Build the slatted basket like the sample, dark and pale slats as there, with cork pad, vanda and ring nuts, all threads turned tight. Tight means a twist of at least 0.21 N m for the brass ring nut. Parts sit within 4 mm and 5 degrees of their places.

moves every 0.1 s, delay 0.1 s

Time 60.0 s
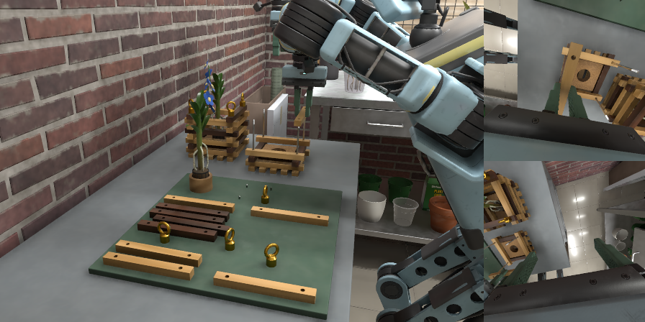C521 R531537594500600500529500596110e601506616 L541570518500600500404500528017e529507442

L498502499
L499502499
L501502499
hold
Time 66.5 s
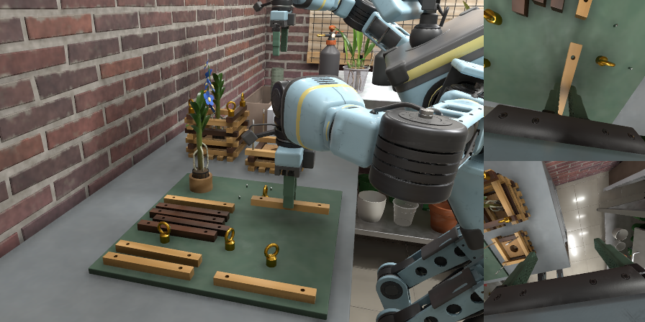C521 R531537594500600500529500596110e601506616 L525592438500600500524500597017e551539366

L496461542500477500500e470473534
L496463544500475500500e472471538
L496463545500475500500e476470540
L496466546501474500500e479472544
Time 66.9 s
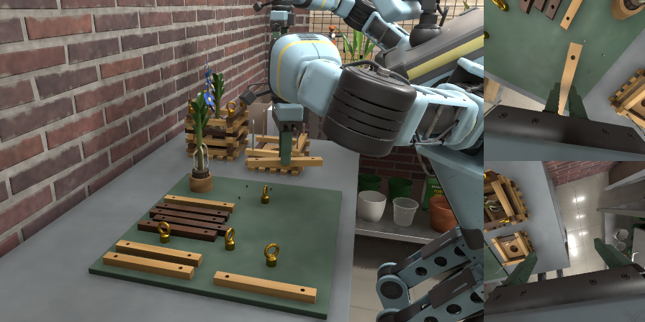C521 R531537594500600500529500596110e601506616 L523577453500600499496501600017e539528381

L496470549501473501500e482473546
L495476552501473501500e485475548
L495482554500472500500e487478552
L495490556500472500500e490481555
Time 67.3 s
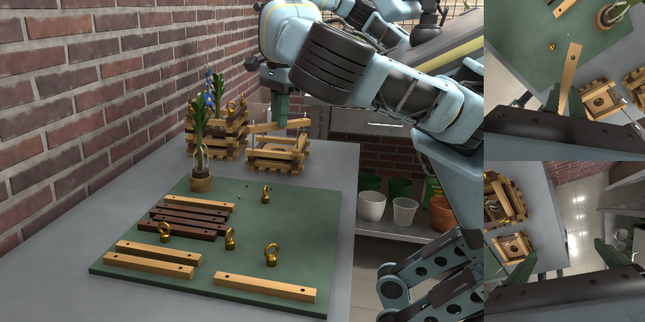C521 R531537594500600500529500596110e601506616 L521563474500600500457500590017e531516401

L495497557501472501500
L495503557501473501500
L494509556501474500500
L494513553501476500500
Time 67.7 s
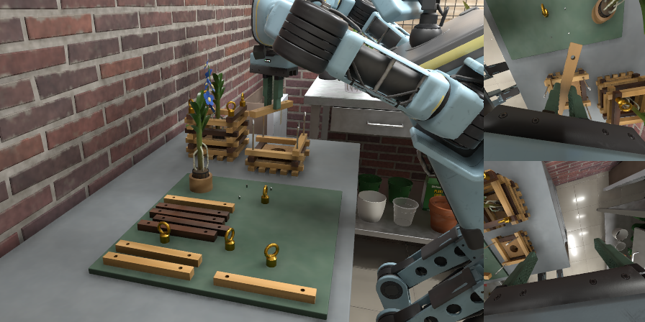C521 R531537594500600500529500596110e601506616 L519559499500600499424500565017e527510426

L495514547500479501500e503501547
L497511536500484501500
L498507524501489501500
L498504511501494500500
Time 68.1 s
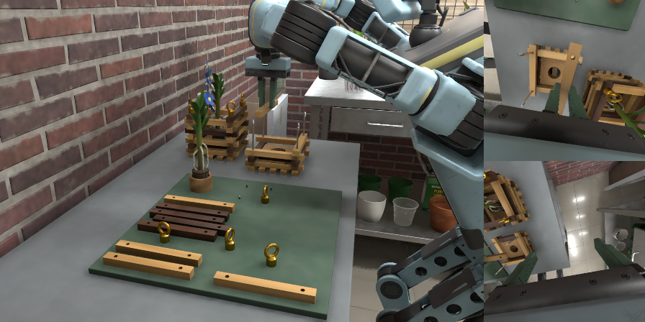C521 R531537594500600500529500596110e601506616 L517565522500600499406500533017e528511446

hold
hold
hold
L500500500
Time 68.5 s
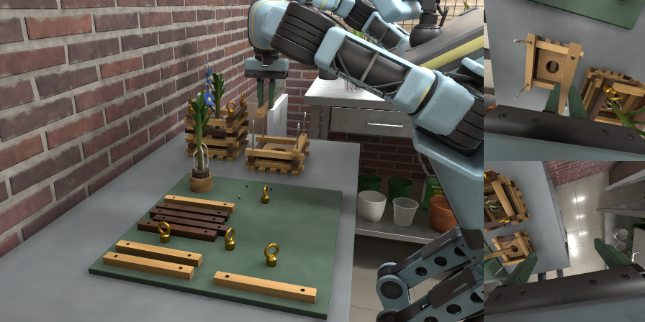C521 R531537594500600500529500596110e601506616 L517566525500600500404500528017e528512449

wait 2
L495501501
L491503502
L490504503
L491504503
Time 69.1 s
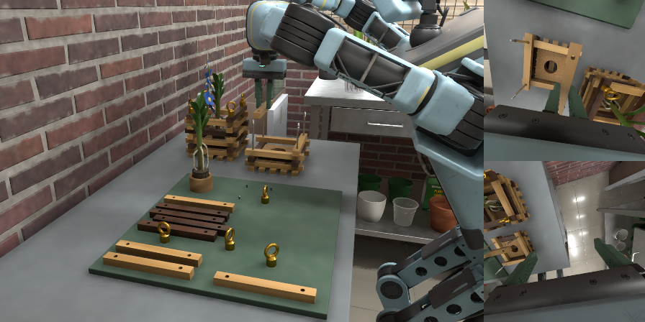C521 R531537594500600500529500596110e601506616 L515567526500600500404500528017e528512450

L494505501
L498507500
L499505499
hold
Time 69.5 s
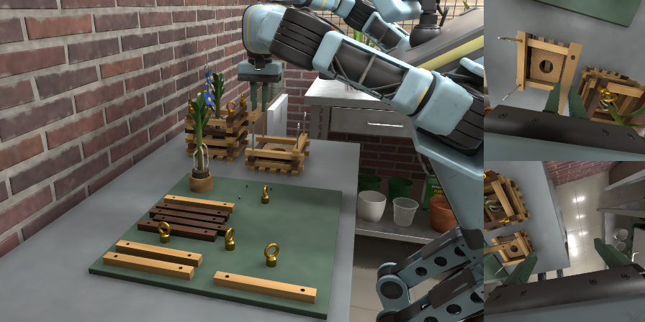C521 R531537594500600500529500596110e601506616 L512569526500600500404500528017e527514451

L500501500
L502501501
L501501501
L500501502
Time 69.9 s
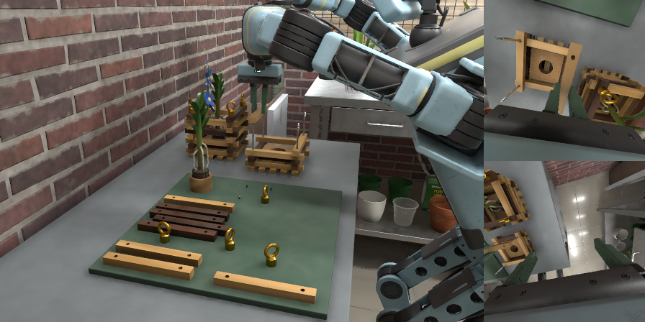C521 R531537594500600500529500596110e601506616 L512570526500600500404500528017e527514451

L499502501
L498503500
L499503499
L501502499
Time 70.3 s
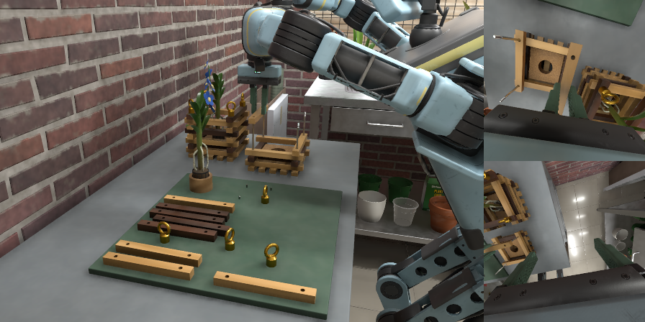C521 R531537594500600500529500596110e601506616 L512571527500600500404500528017e527515451

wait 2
L500500500
hold
L500502500
L500512500
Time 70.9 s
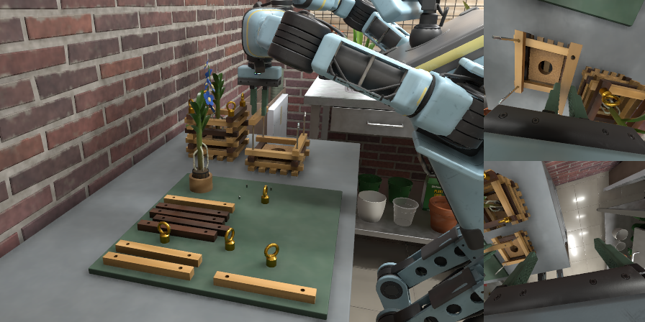C521 R531537594500600500529500596110e601506616 L512571526500600500404500528017e527515451

L500523500
L500533500
L499537500e495515500
L500532500e496513502
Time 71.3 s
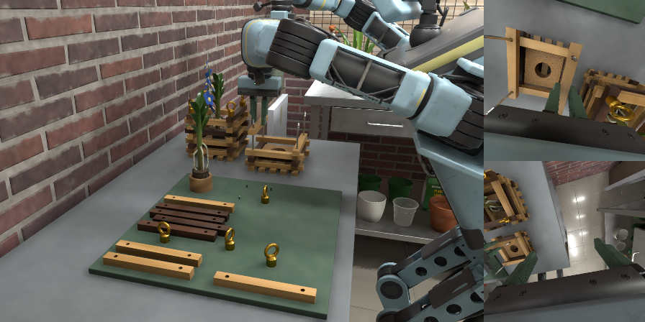C521 R531537594500600500529500596110e601506616 L512580526500600500404500528017e525519451

L500522500e497510502
L500512500e499504500
Le500500501
hold
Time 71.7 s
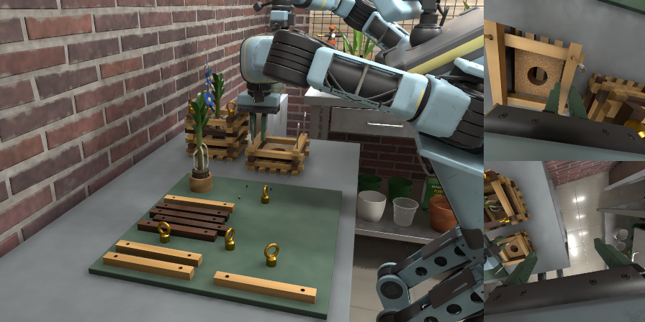C521 R531537594500600500529500596110e601506616 L512590526500600500404500528017e524523451

hold
L500504500500500500512
hold
hold
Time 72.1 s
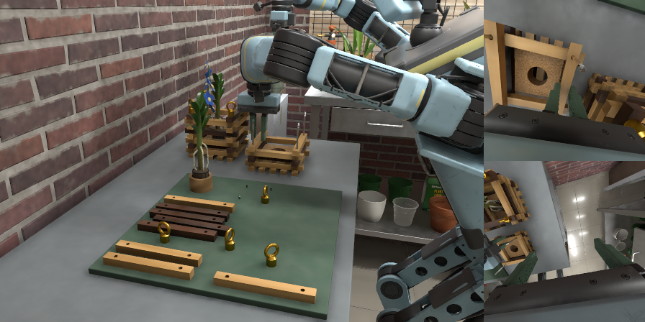C521 R531537594500600500529500596110e601506616 L512590526500600500404500528022e524523451

hold
L500497499
L500488499
L500477499500501500500
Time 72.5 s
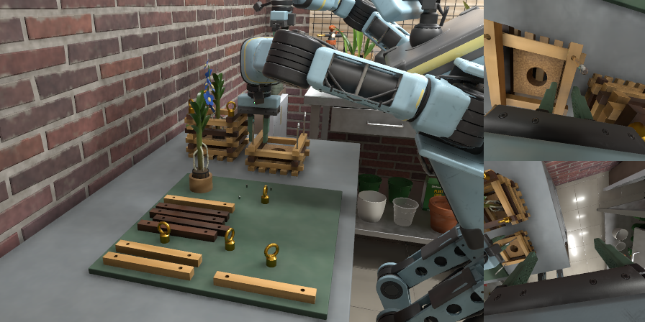C521 R531537594500600500529500596110e601506616 L512590526500600500404500528029e524523451

L499462493500503500500
L499452484500507500500
L498455469500512500500
L496465455500517500500
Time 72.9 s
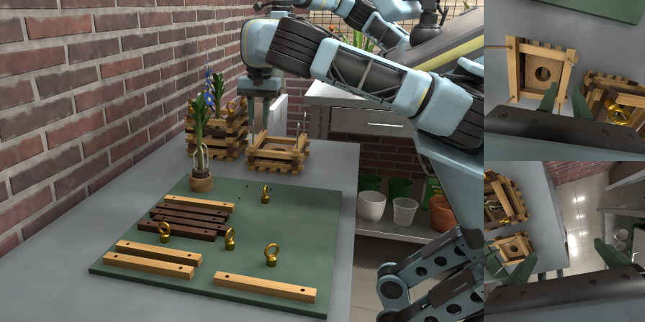C521 R531537594500600500529500596110e601506616 L512575523500600500406500533029e526516447

L494476445500522500500
L494485441499524500497e503497444
L495489439499524500500e506501443
L495490439499524499500e508505446
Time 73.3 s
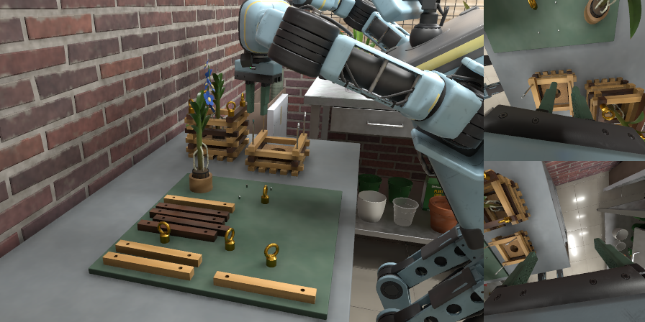C521 R531537594500600500529500596110e601506616 L510564500499600500420499560027e526513425

L494490439499524499500e511508447
L493491439499525500500e514510449
L489497440499526500500e515514453
L483504442500528499500e515518458
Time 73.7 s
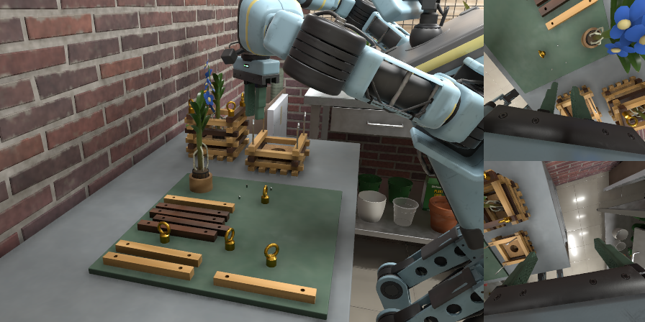C521 R531537594500600500529500596110e601506616 L508559477500600500443500582026e531516401

L475515449500529499500e512520467
L468526457499529500500
L463535467499527500500
L461540474499525500500
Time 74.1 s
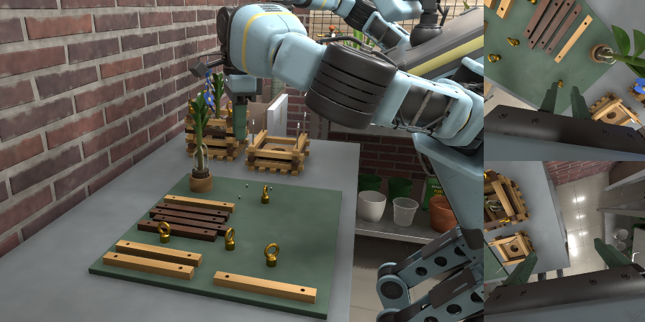C521 R531537594500600500529500596110e601506616 L497565451500600500488500599026e536525386

L462541479500524500500
L467539483500521501500
L478533489500513501500
L490525496500506501500e498505502
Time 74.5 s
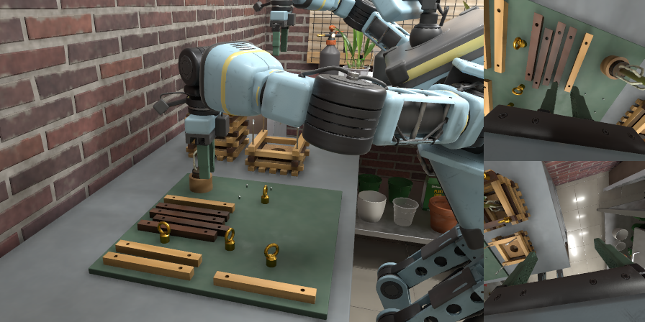C521 R531537594500600500529500596110e601506616 L481582441500600500523500597026e534534385

L497514500e499500501
Le499500501
hold
hold
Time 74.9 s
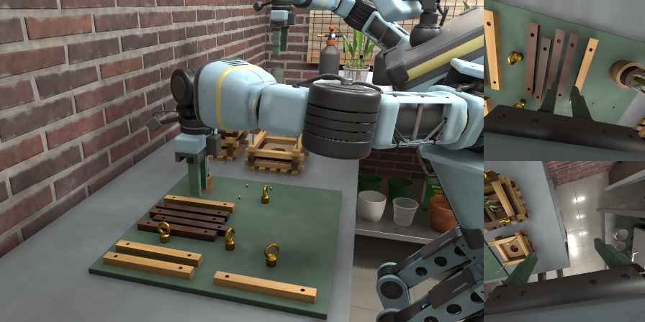C521 R531537594500600500529500596110e601506616 L478589440500600500528500596026e534535386

hold
hold
L500507499
L500515499
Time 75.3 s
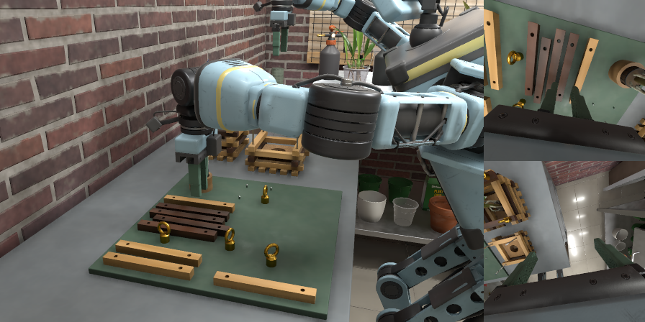C521 R531537594500600500529500596110e601506616 L478589440500600500528500596026e534535386

L500521498
L500521499
L501518499
L500512500
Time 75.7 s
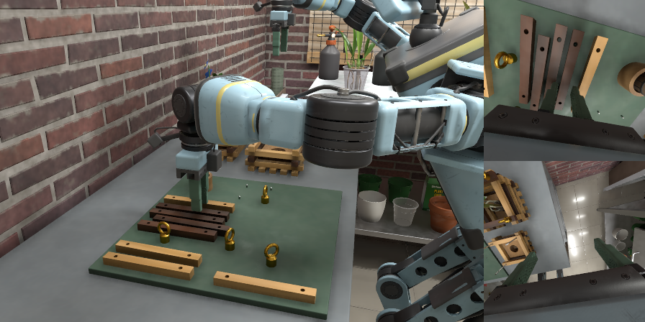C521 R531537594500600500529500596110e601506616 L478598439500600500528500596026e534538385

L500506500
L500505500500500500520
hold
L500505500500500499500
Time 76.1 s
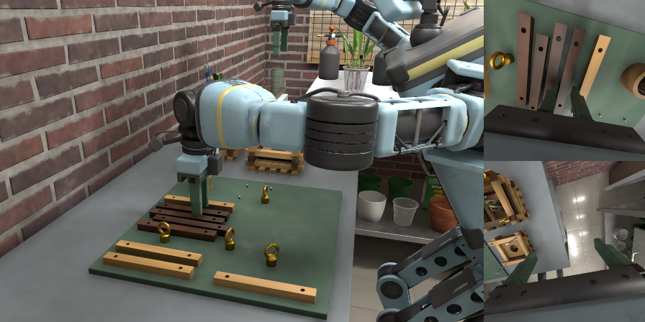C521 R532537594500600500529500596110e601506616 L479599439499600500528500596034e534539385

hold
L500504499
L500500499
L500496499500500500480
L500493500
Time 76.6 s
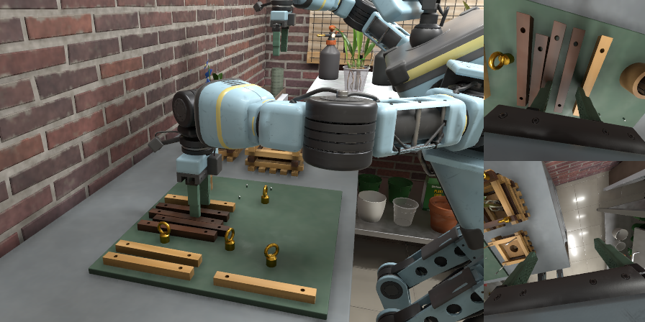C521 R531537594500600500529500596110e601506616 L479599439500600500528500596046e534539385

L500493501
hold
hold
hold
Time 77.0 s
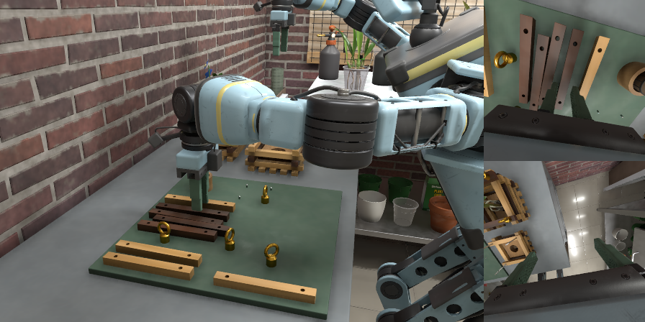C521 R531537594500600500529500596110e601506616 L479597439500600500528500596026e534539385

L500504500
L500508500
L500510500
L500510499
L500507500
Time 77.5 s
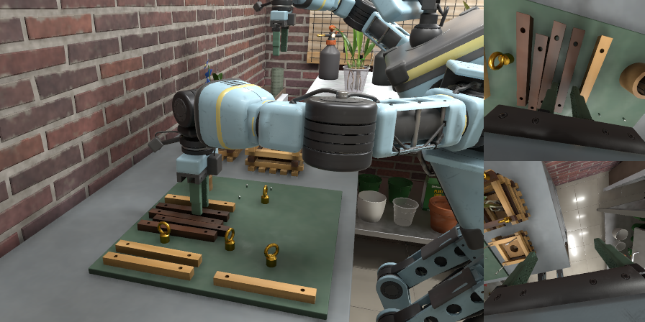C521 R531537594500600500529500596110e601506616 L479600439500600500528500596026e534540385

hold
L500500500
hold
L500500500500500500474
hold
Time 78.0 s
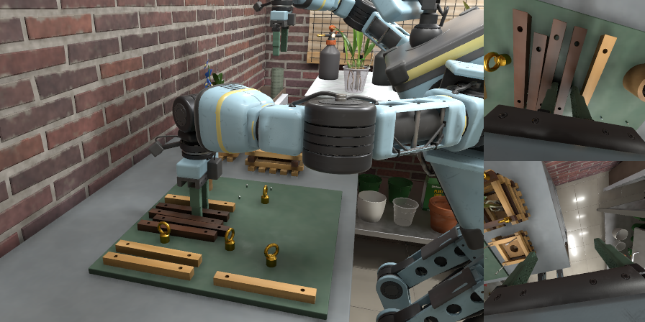C521 R531537594500600500529500596110e601506616 L479601439500600500528500596026e534540385

hold
hold
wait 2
L500490500
L503479501
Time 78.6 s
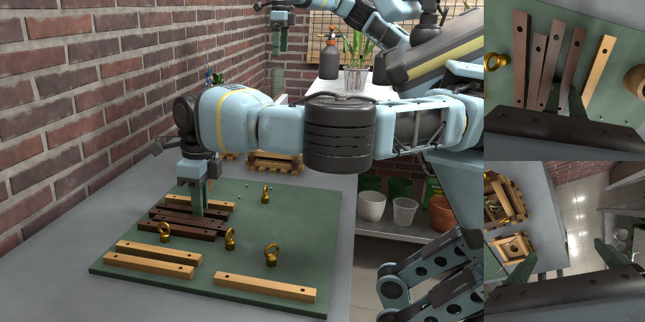C521 R531537594500600500529500596110e601506616 L479601439500600500528500596017e533540385

L516473507
L530473515
L541476520e506486495
L547481524
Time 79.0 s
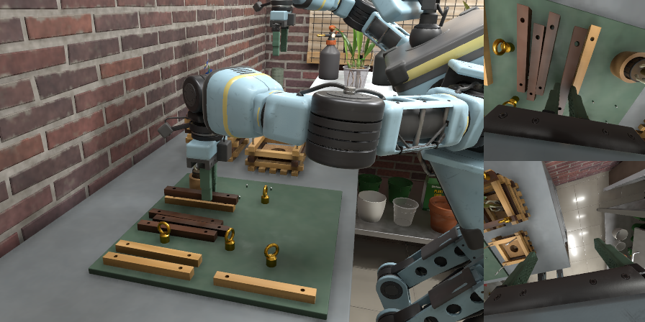C521 R531537594500600500529500596110e601506616 L485591443499600500528500596017e535537383

L548483527
L547483529
L543482534
L538481541
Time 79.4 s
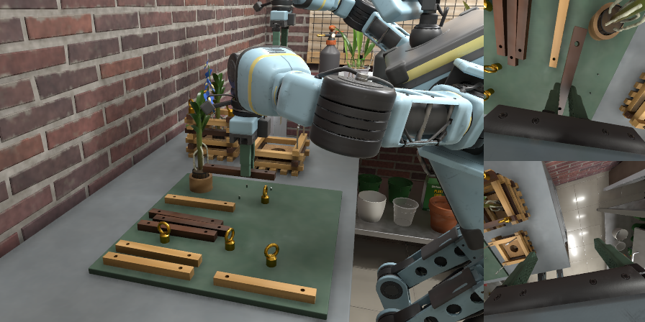C521 R531537594500600500529500596110e601506616 L506583454499600500528500596017e536532383

L531482546e484480534
L524482550
L517482552
L513483554500501500500
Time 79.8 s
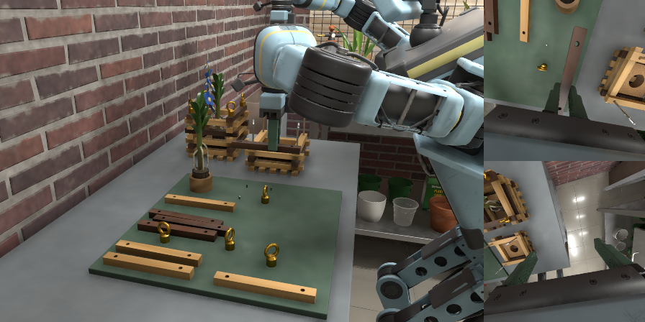C521 R531537594500600500529500596110e601506616 L520575473500600500528500596017e530524397

L510484552e490483550
L508486548e495483546
L506489536e497491535
L504493524e499495523
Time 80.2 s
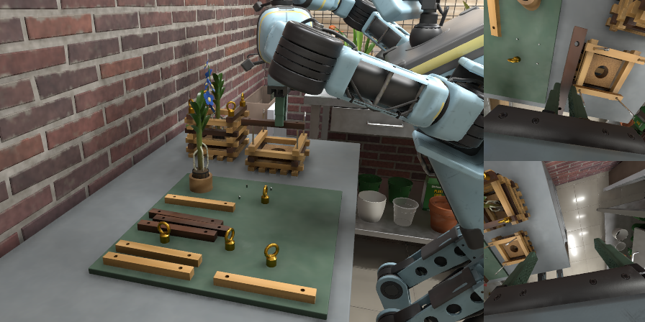C521 R531537594500600500529500596110e601506616 L525568496500600499528501596017e525517419

L502496512
hold
hold
hold
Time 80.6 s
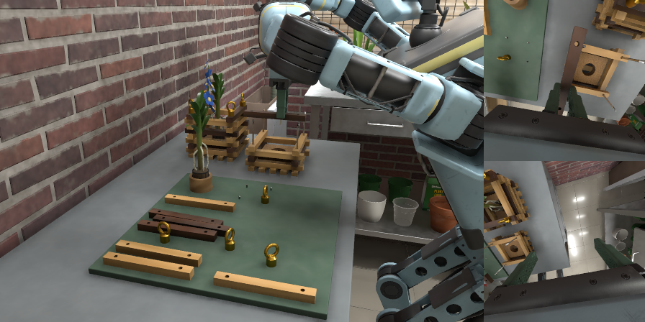C521 R531537594500600500529500596110e601506616 L526566502500600500528500596017e525516425

hold
L501502504
L502503508
L503504510
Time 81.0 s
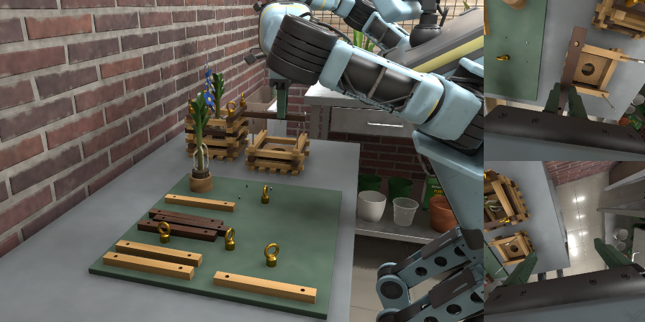C521 R531537594500600500529500596110e601506616 L526566503500600500529500596017e525516426

L502504509
L501506506
L500507502
L499505500
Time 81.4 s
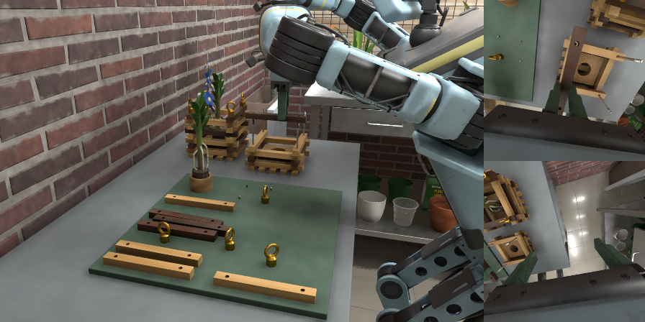C521 R531537594500600500529500596110e601506616 L527568507500600500529500596017e524517430

L499503500
L500501499
L501501498
L501501499
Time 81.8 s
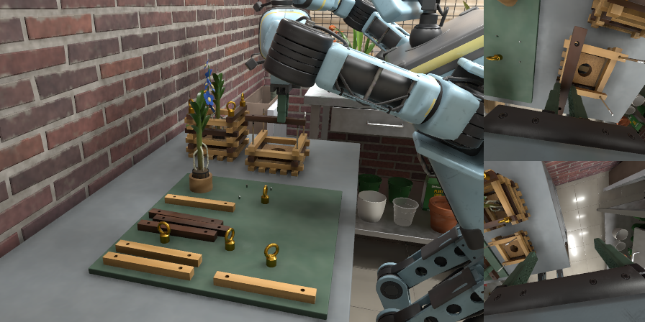C521 R531537594500600500529500596110e601506616 L527570506500600500529500596017e524518429

L502501501
L501502502
L500502502
L499502501
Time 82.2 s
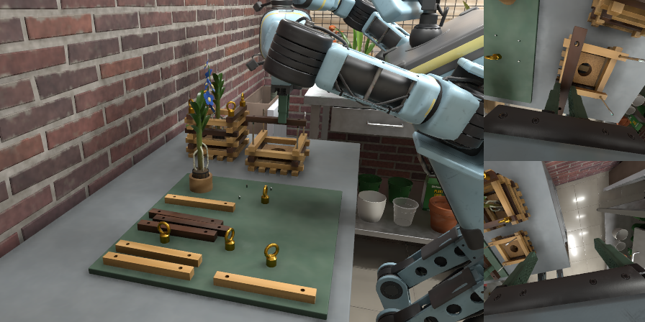C521 R531537594500600500529500596110e601506616 L527571507500600500529500596017e524518430

L499502499
L499502499
hold
hold
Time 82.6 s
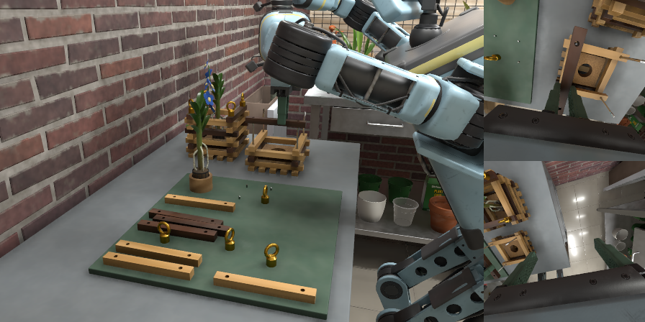C521 R531537594500600500529500596110e601506616 L527571507500600500529500596017e524518430

hold
L500509500
L500520500
L500528500
L500531500e496513500
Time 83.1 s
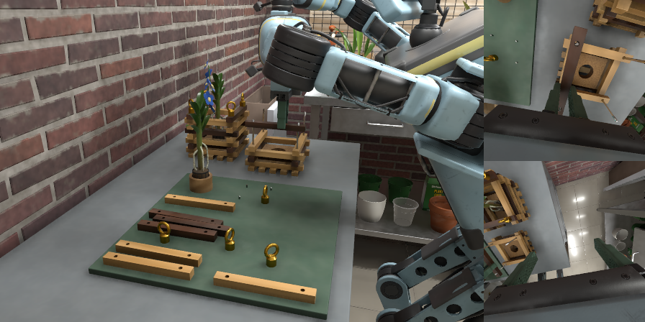C521 R531537594500600500529500596110e601506616 L527575507500600500529500596017e523521430

L500526500e497510499
L500518500e498507499
L500509500
L500503500
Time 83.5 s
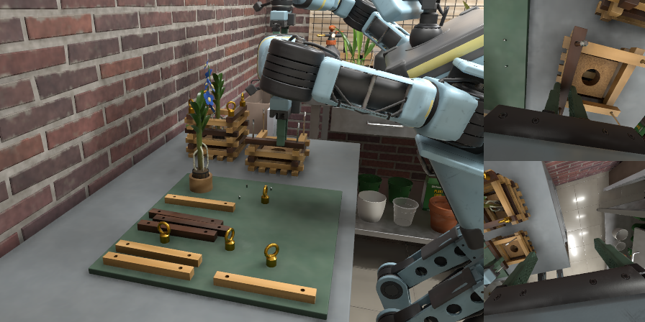C521 R531537594500600500529500596110e601506616 L527586507500600500529500596017e522525430

hold
hold
L500503500500500500512
hold
hold
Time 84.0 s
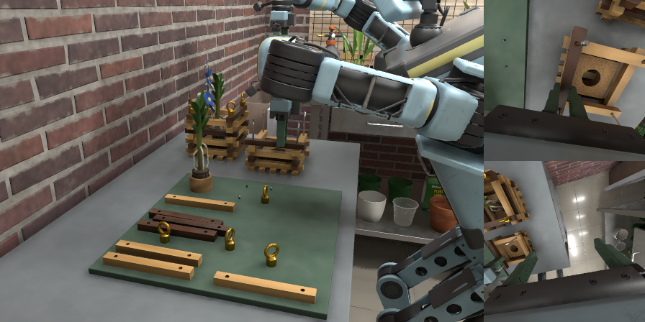C521 R531537594500600500529500596110e601506616 L527586507500600500529500596018e522525430

hold
L500494500
L500484499
L496480488
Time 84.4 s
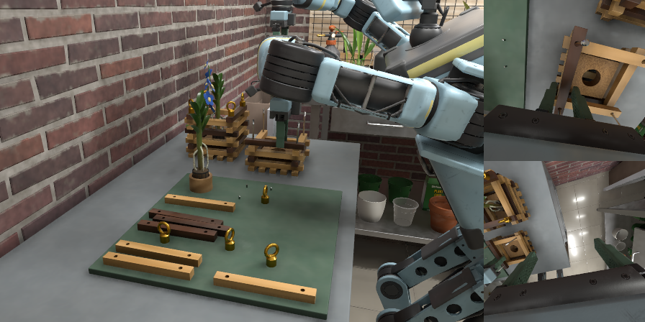C521 R531537594500600500529500596110e601506616 L527586507500600500529500596029e522525430

L489486470
L483494455
L480500447e509505447
L479503445500500499497e513505447
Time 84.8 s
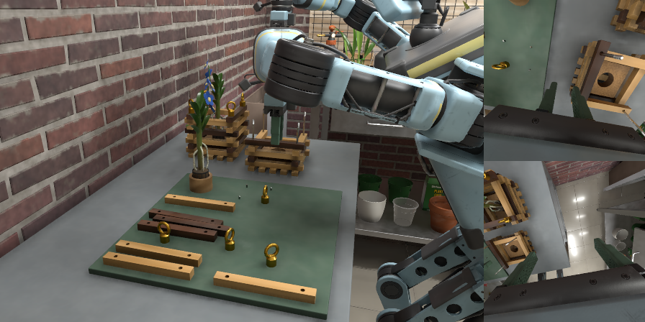C521 R531537594500600500529500596110e601506616 L521580492500600500528500596029e523524418

L478503444
L476503445
L473503447
L470503448
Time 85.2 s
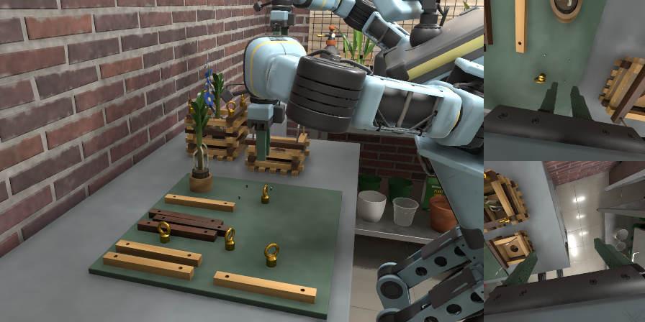C521 R531537594500600500529500596110e601506616 L511582468500600501529499596026e530528395

L469503450e517507472
L466503451e516506476
L463503453e512506483
L461503455e507505490
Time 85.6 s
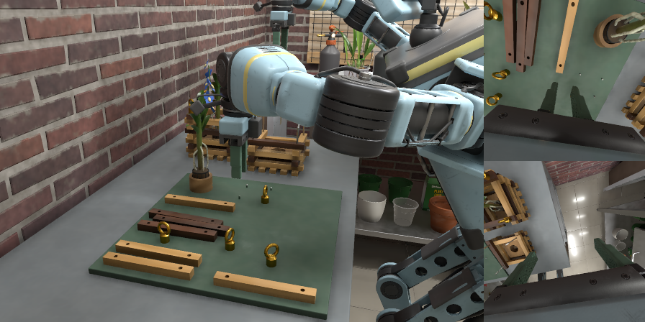C521 R531537594500600500529500596110e601506616 L497583446501600501529499596026e537532382

L460503457499499501500e504505494
L461504457e502503497
L463505461
L471509470
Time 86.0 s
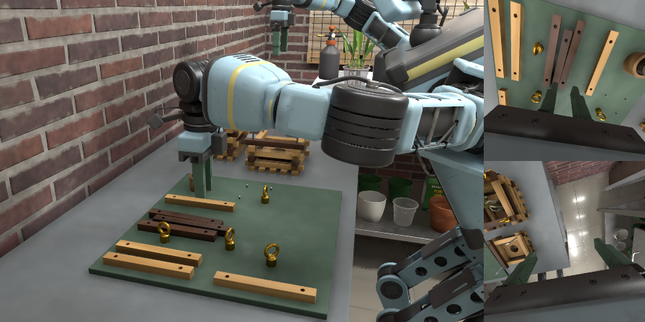C521 R531537594500600500529500596110e601506616 L480585427500600500528500596026e540534378

L484515484
L493514494
L498507499
hold
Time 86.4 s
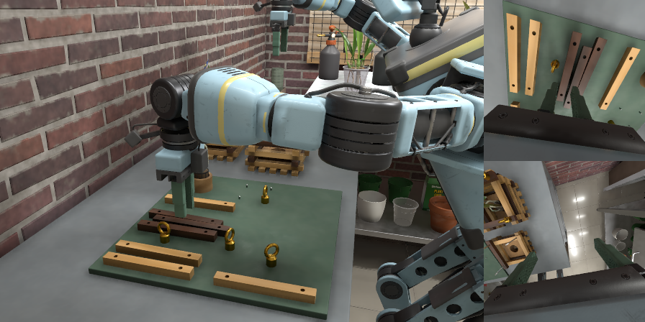C521 R531537594500600500529500596110e601506616 L473590420500600500528500596026e539536379

hold
hold
L500512500
L500523501
L500525501
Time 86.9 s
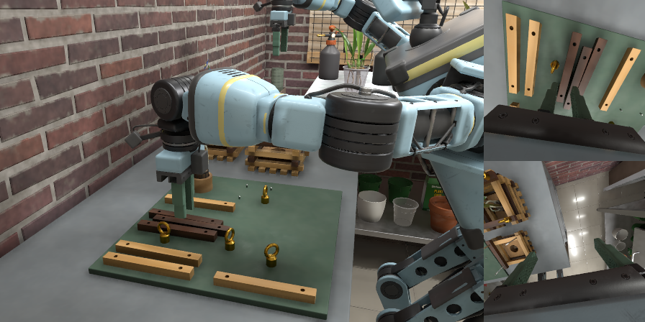C521 R531537594500600500529500596110e601506616 L473590420500600500528501596026e539537379

L499519501501500500500
L500511500
L500505499500500500525
hold
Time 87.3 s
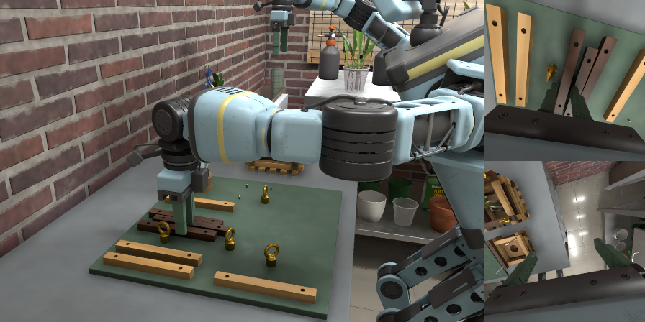C521 R531537594500600500529500596110e601506616 L473599421500600501528500596026e538540379

hold
hold
L501504499
L501500499
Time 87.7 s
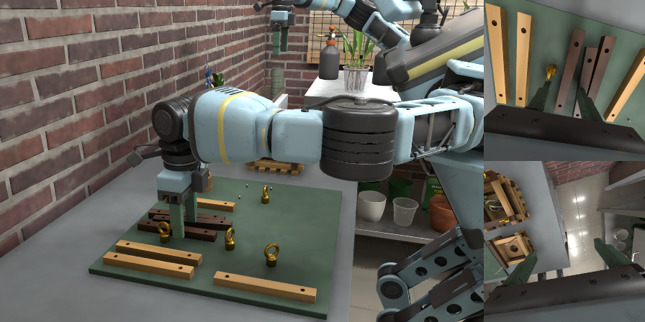C521 R531537594500600500529500596110e601506616 L473599420500600501528499596051e538540379

L500495499499500500475
L500493500
L500494501
L500497500
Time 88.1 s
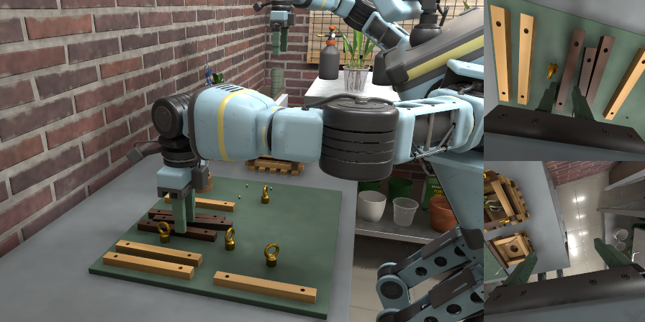C521 R531537594500600500529500596110e601506616 L473597420500600500528500596026e538540379

hold
hold
hold
L500503500
L501507500
